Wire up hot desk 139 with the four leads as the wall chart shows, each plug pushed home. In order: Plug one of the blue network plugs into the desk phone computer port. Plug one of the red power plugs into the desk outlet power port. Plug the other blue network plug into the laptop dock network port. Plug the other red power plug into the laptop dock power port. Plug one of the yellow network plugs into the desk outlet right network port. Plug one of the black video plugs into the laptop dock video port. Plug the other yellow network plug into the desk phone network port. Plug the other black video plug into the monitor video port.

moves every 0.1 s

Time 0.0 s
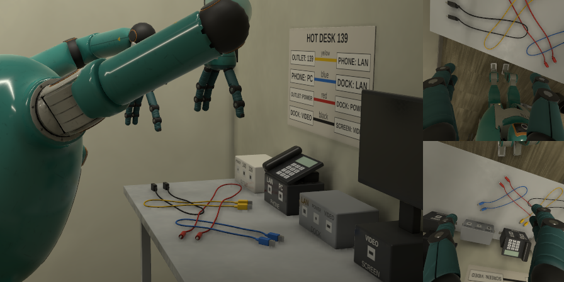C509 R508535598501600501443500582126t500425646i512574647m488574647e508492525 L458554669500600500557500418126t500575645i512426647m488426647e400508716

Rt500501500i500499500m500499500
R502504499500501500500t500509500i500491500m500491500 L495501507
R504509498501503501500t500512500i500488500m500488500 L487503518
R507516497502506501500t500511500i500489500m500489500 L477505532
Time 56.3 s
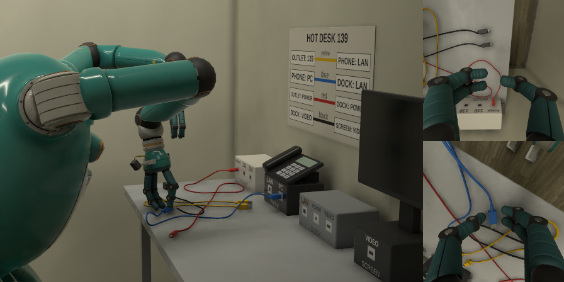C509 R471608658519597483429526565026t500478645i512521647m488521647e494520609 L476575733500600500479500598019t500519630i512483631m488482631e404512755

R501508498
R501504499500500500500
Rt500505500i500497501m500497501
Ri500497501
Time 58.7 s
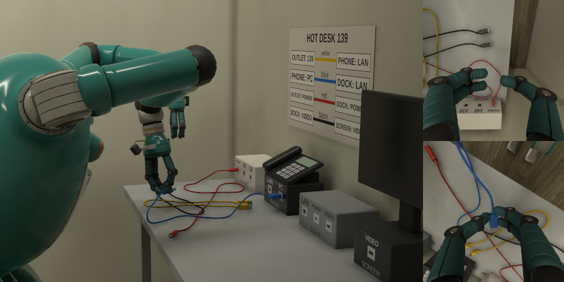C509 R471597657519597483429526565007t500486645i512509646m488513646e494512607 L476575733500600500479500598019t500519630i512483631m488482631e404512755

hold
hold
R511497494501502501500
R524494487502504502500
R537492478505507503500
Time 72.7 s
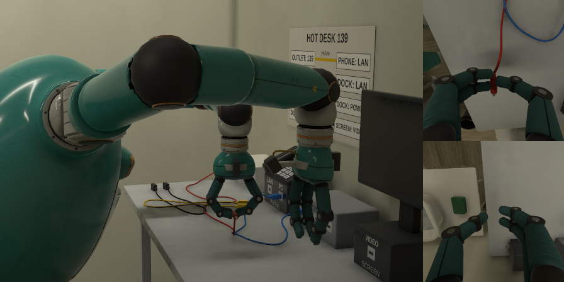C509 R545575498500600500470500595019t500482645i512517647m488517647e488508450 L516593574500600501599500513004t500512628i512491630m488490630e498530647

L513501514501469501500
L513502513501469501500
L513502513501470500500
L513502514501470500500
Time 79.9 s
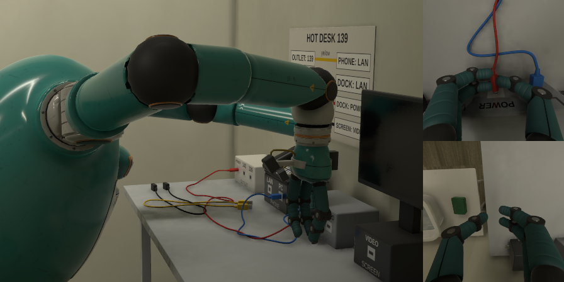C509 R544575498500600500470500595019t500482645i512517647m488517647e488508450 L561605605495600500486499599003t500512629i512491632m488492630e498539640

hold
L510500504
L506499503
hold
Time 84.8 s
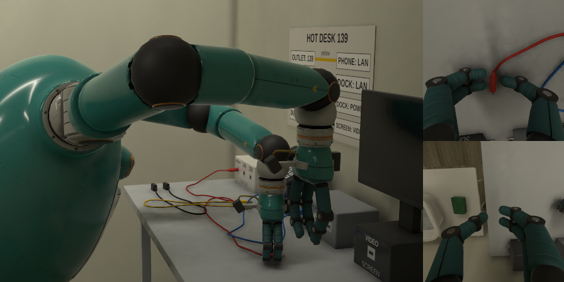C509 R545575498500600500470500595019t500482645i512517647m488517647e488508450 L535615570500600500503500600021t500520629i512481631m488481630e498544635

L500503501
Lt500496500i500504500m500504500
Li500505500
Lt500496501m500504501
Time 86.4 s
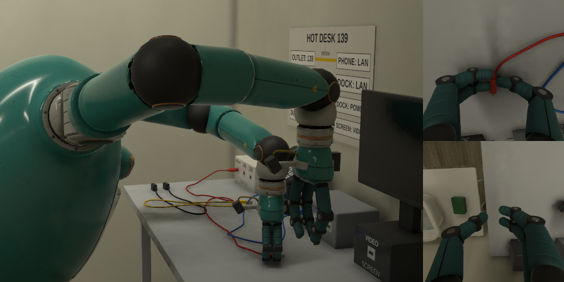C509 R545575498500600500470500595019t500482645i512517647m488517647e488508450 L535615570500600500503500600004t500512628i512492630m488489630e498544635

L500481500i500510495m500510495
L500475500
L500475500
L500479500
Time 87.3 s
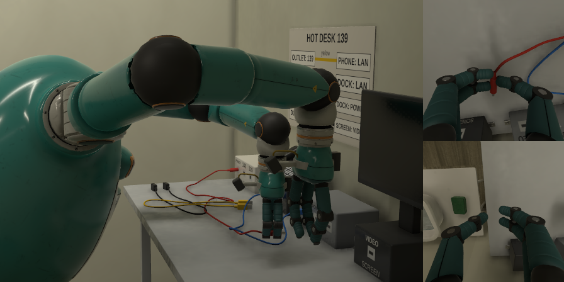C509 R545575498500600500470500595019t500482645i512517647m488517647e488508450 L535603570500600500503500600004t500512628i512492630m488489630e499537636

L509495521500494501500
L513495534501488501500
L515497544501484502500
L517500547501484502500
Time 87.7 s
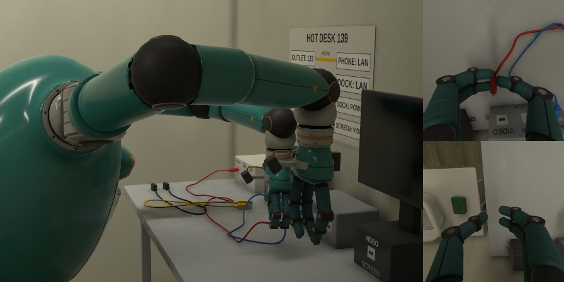C509 R545575498500600500470500595019t500482645i512517647m488517647e488508450 L540601583498600500487499599004t500512628i512492630m488490630e498536645

L520504546501487502500
L526508541500493501500
L531511535
L526509522
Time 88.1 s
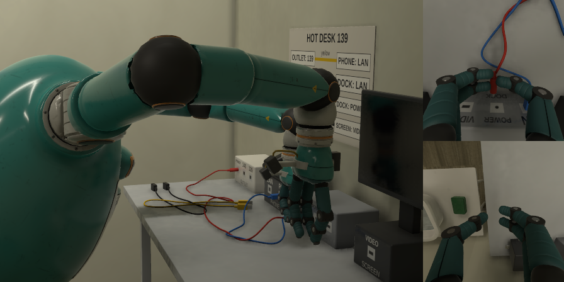C509 R545575498500600500470500595019t500482645i512517647m488517647e488508450 L551604601496600500474499597004t500512628i512492630m488490630e497537651

L517506510
L508503502
hold
L500500500
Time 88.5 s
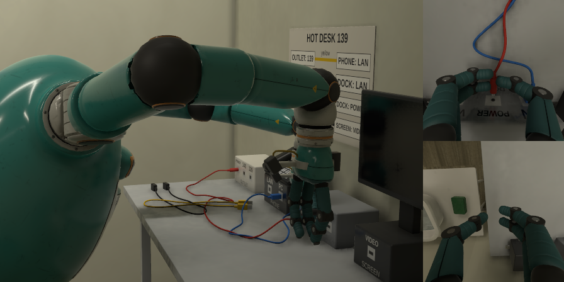C509 R545575498500600500470500595019t500482645i512517647m488517647e488508450 L556605604496600500475499597004t500512628i512492630m488490630e497538648

hold
Lt500487492i500512494m500512494
L502500500501499500500t500483488i500515491m500515491
L504500501501498500500t500482488m500516491
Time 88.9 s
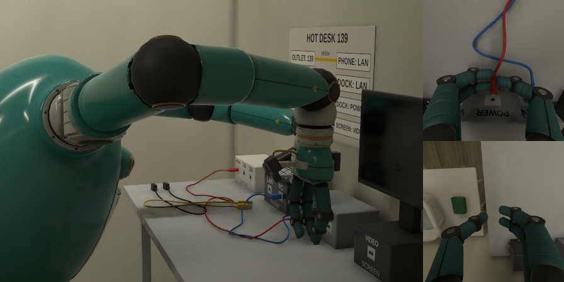C509 R545575498500600500470500595019t500482645i512517647m488517647e488508450 L556605604497600501474498597003t500512628i512492630m488490630e497538648

L505499501i500515490
L504499501
L504500501i500516490m500516490
L504500501
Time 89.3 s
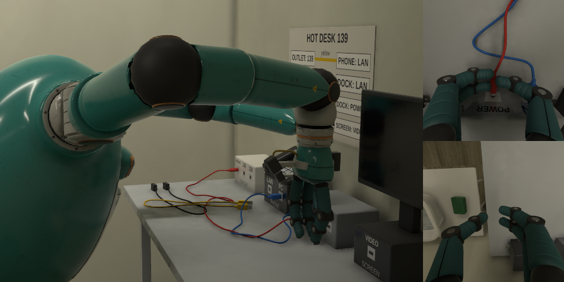C509 R545575498500600500470500595019t500482645i512517647m488517647e488508450 L558605604497600501473498596003t500511628i512492630m488490630e498538646

L504500501
L505500502
L507500503500501499500
L509500504500502499500
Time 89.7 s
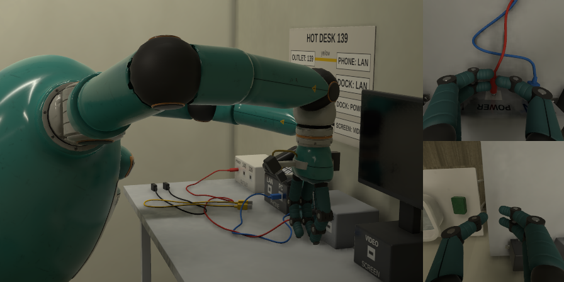C509 R545575498500600500470500595019t500482645i512517647m488517647e488508450 L559605605497600501474498596003t500511628i512493630m488490630e498538644

L512500505
L514500506
hold
L509500504500500499500
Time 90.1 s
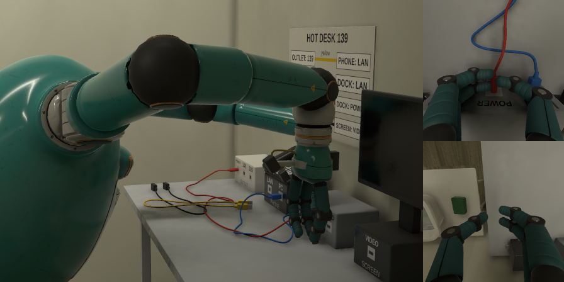C509 R544575498500600500470500595019t500482645i512517647m488517647e488508450 L561605605496600501475498597003t500512629i512493630m488490630e498538642

L506501503
L503500502
L502500502
hold
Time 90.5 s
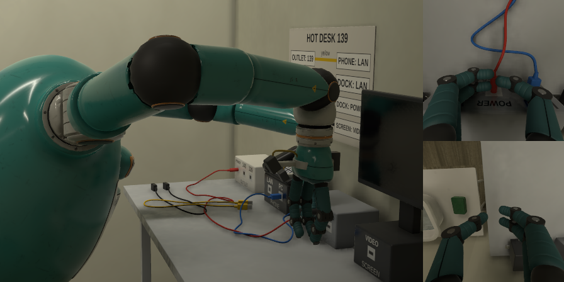C509 R545575498500600500470500595019t500482645i512517647m488517647e488508450 L561605605497600501475498597003t500511629i512493630m488490630e498538643

hold
L502501501t500482487
L501501501t500487491i500510493m500511493
Lt500498498i500499498m500501498
L500500501t500506501i500491500m500493500
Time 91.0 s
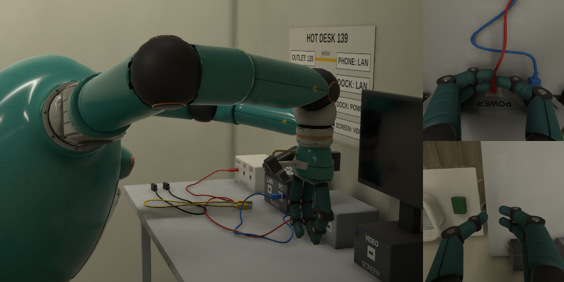C509 R545575498500600500470500595019t500482645i512517647m488517647e488508450 L561605605497600501475498597003t500512629i512492630m488490630e498538643

Lt500507501i500490501m500493500
L499498500t500507501i500491501m500493500
L495490499t500503501i500496501m500497501
L489481497500501500500t500501500m500499500
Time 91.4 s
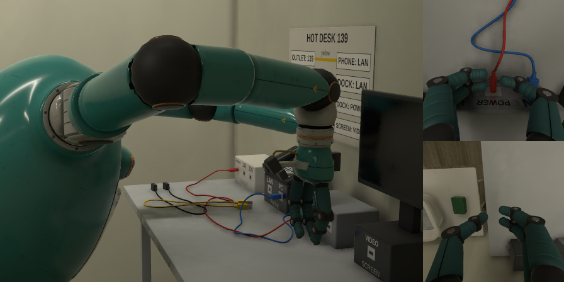C509 R545575498500600500470500595019t500482645i512517647m488517647e488508450 L560603605497600501475498597019t500519630i512482630m488482630e498537645

L476472493500505500500
L463467489500510499500
L459471488500520499500
L460481488499529499500e494486520
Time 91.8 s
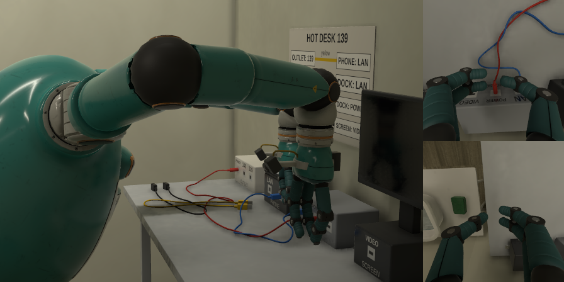C509 R545575498500600500470500595019t500482645i512517647m488517647e488508450 L546591601499600502492498600020t500519629i512482631m488482630e496530656

L462488488499534499500
L462491488499534499500
L466492490499526500500
L473492492500515500500
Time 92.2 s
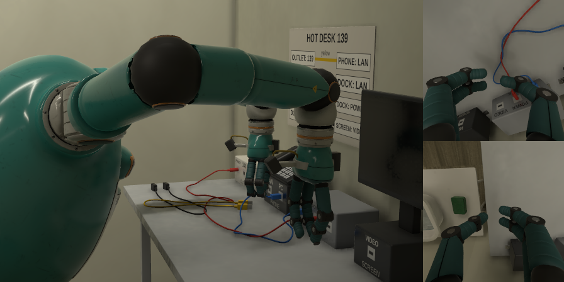C509 R545575498500600500470500595019t500482645i512517647m488517647e488508450 L530587596501600500537499593020t500519629i512482631m488482630e493527663

L484495495500507500500
L494498498
hold
hold
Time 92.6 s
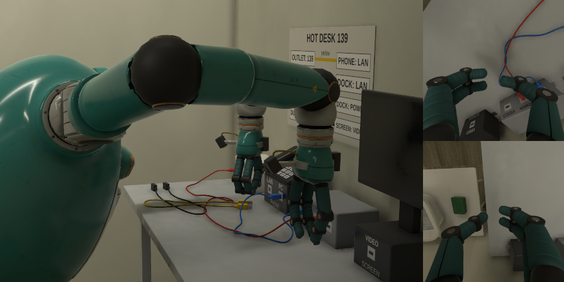C509 R545575498500600500470500595019t500482645i512517647m488517647e488508450 L526585595501600500543499590020t500519629i512482631m488482630e493526664

hold
Lt500505505i500495505m500495505
Lt500520515i500479515m500479515
Lt500537518i500459517m500458517
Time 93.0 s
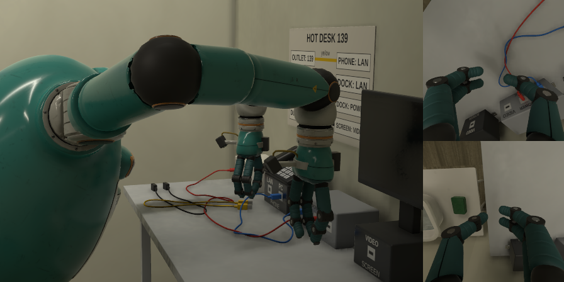C509 R545575498500600500470500595019t500482645i512517647m488517647e488508450 L526585595501600500542499591044t500531640i512470642m488470641e493526663

Lt500547510i500453510m500453510
Lt500533503i500468502m500468502
Lt500521498i500481498m500482498
Lt500509498i500492498
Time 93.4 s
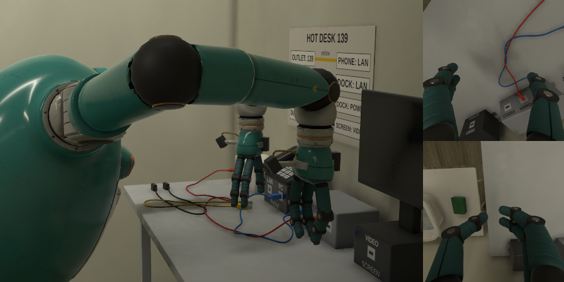C509 R545575498500600500470500595019t500482645i512517647m488517647e488508450 L526585595501600500542499591126t500573647i512428647m488429647e493526663

Lm500496499
Lt500498499i500503499m500503499
L500501505t500489500i500511500m500512500
L501501511501499500500t500488500i500512500m500512500
L501502517502498500500t500489500i500511500m500511500
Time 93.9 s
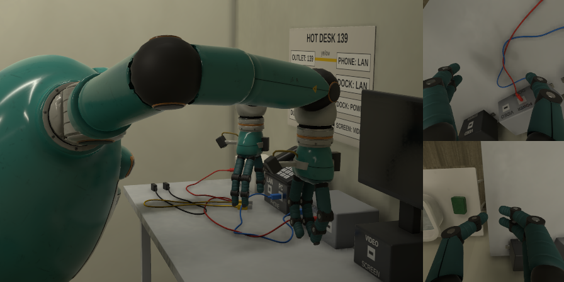C509 R545575498500600500470500595019t500482645i512517647m488517647e488508450 L526585597501600500542499591116t500567646i512434647m488435647e492526665

L501502521503497499500t500493500i500511500m500511500
L501502524503497499500t500495500i500511500m500511500
L501502524503497499500t500495500i500511500m500511500
L501502524504496498500t500494500i500511500m500511500
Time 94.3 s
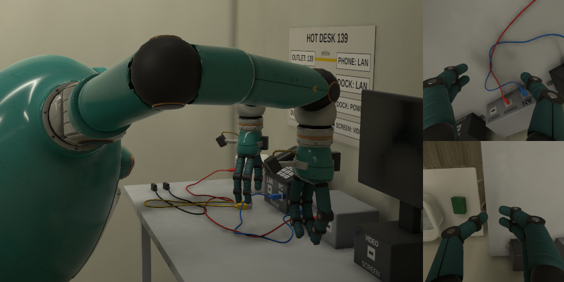C509 R545575498500600500470500595019t500482645i512517647m488517647e488508450 L527586607502600505538495592090t500557646i512449647m488450647e489526671

L501502524505496498500t500493500i500511500m500511500
L501502524505496499500t500492500i500511500m500512500
L501502524504495499500t500491500i500512500m500512500
L501502524504495499500t500491500i500512500m500512500
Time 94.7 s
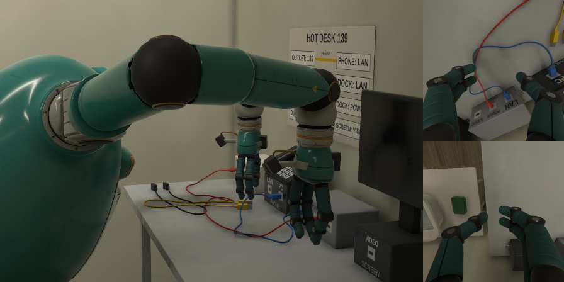C509 R545575498500600500470500595019t500482645i512517647m488517647e488508450 L527587618504599512531488594068t500548646i512462647m488463647e486525676

L501502523505495499500t500491500i500512500m500512500
L502503523506495499500t500491500i500513500m500513500
L501503523505495499500t500489499i500513499m500513499
L501503524505495499500t500488499i500513499m500511499
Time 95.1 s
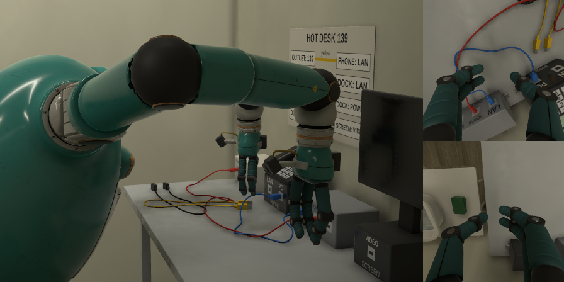C509 R545575498500600500470500595019t500482645i512517647m488517647e488508450 L528588628504598519524480595042t500537646i512477647m488478647e483524680

L501503524505495499500t500487500i500506500m500506500
L501504524505496499500t500488500i500505500m500504500e494496507
L502504524505496499500t500488500
L502504523505496499500t500497499i500503499m500503499
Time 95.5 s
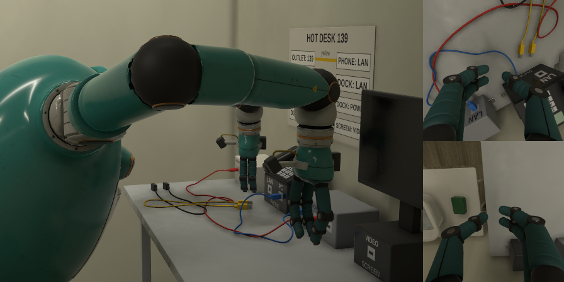C509 R545575498500600500470500595019t500482645i512517647m488517647e488508450 L529590639505596527517473595020t500522646i512485647m488485646e481523683

L501505523505495499500t500488495i500511496m500511496
L501506523505496499500t500497500i500501500m500501500
L502506523504496500500t500489497i500506498m500506498
L501508523504496500500t500503502i500495502m500495502
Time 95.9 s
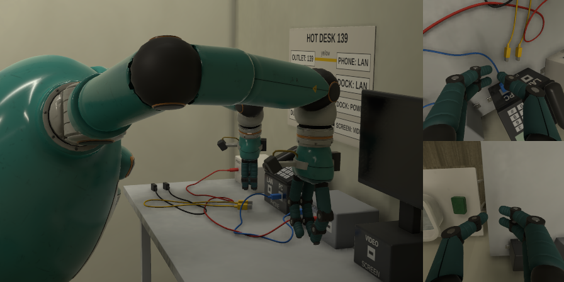C509 R545575498500600500470500595019t500482645i512517647m488517647e488508450 L530592650503594533511466594007t500514644i512490645m488490645e478524686

L501509522504497500500t500502502
L501510522503498500500
L502510521502498499500t500501501
L501509516
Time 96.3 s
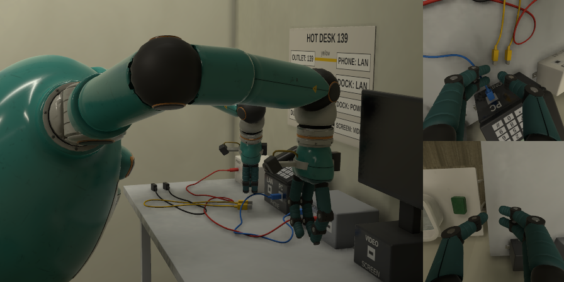C509 R545575498500600500470500595019t500482645i512517647m488517647e488508450 L530596659503593538507462592012t500516646i512486646m488486646e476526689

L500507511
L500504506
hold
hold
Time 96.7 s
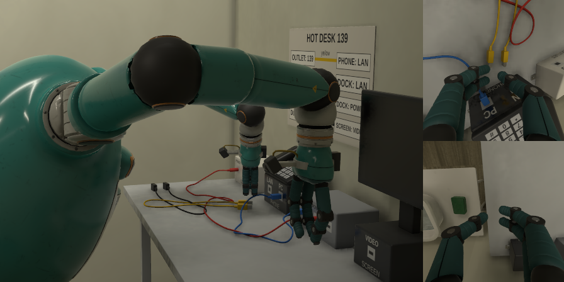C509 R545575498500600500470500595019t500482645i512517647m488517647e488508450 L530598662503592538507462592013t500516646i512486646m488486646e474527690

L495505498
L490510497500501500500
L486513497500502500500
L486514497500502500500
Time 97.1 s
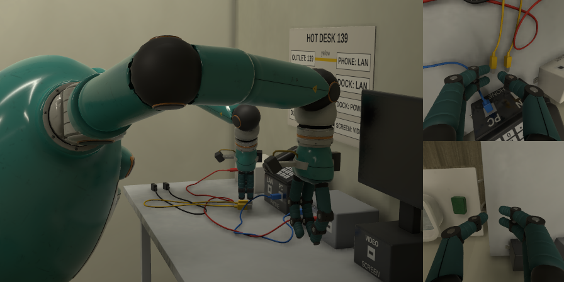C509 R545575498500600500470500595019t500482645i512517647m488517647e488508450 L527602661503592538508462592013t500516646i512486646m488486646e473528691

L489515497500502500500e498503502
L492515498
L496511500
L498508502
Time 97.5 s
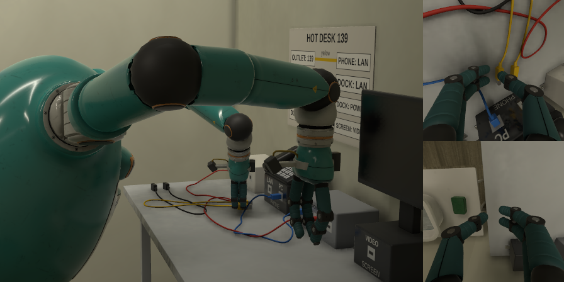C509 R545575498500600500470500595019t500482645i512517647m488517647e488508450 L523608661504592538510462592013t500516646i512486646m488486646e472530692

L500505504
L501503504
L501504505
L501505506499500501500
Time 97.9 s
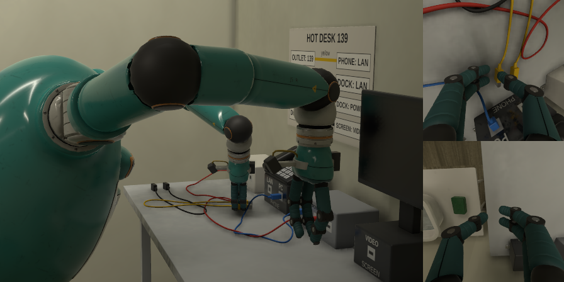C509 R545575498500600500470500595019t500482645i512517647m488517647e488508450 L523609662504592538509462592012t500515645i512486646m488486646e472530692

L500506507498500501500
L500506507496500501500
L500507507494500501500
L500508508493500501500
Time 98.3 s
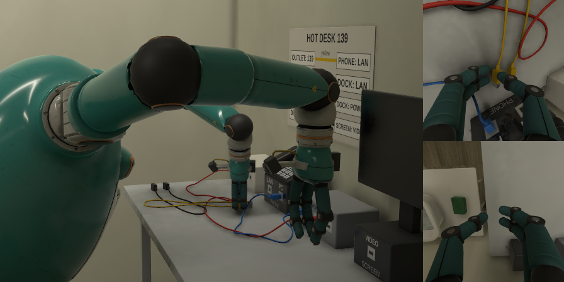C509 R545575498500600500470500595019t500482645i512517647m488517647e488508450 L524609664504594534510466594011t500515644i512486646m488486646e470530694

L500508508492500501500t500501502
L500508507490500502500
L500508505487500502500
L500504506485500501500
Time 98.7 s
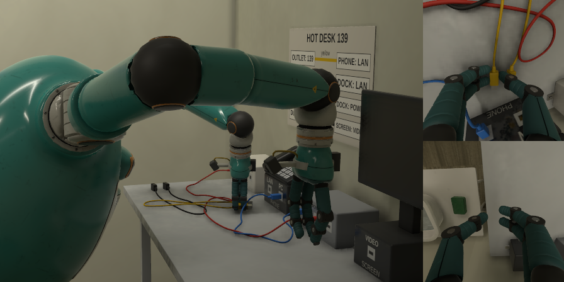C509 R545575498500600500470500595019t500482645i512517647m488517647e488508450 L524611667502598520510480597013t500517647i512487646m488487646e465531698

L500504507485500501500i500498501m500498501
L501504507487500501500
L501504504492500501500t500497499i500502501m500498501
L500504502i500504500
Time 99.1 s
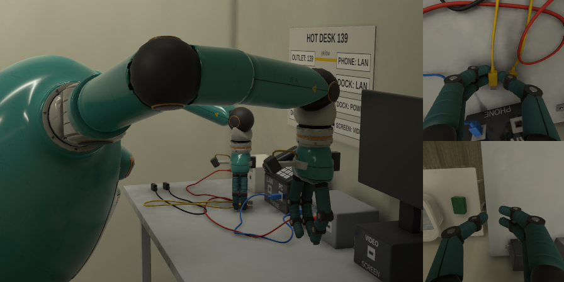C509 R545575498500600500470500595019t500482645i512517647m488517647e488508450 L524611668500600502510498599013t500515646i512486647m488485647e460531701

Li500505500
Lt500491497i500505498m500506498
Lt500483492i500511495m500513495
Lt500476487i500516492m500518492
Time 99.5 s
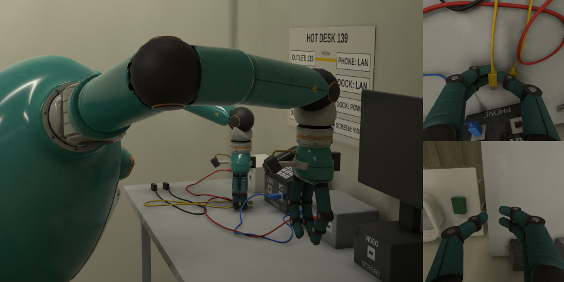C509 R545575498500600500470500595019t500482645i512517647m488517647e488508450 L524611669500600502510498599009t500513645i512488646m488485646e460531701

L500502500t500477488i500517492
L499498500t500478489i500516493
L499492500
L500482500
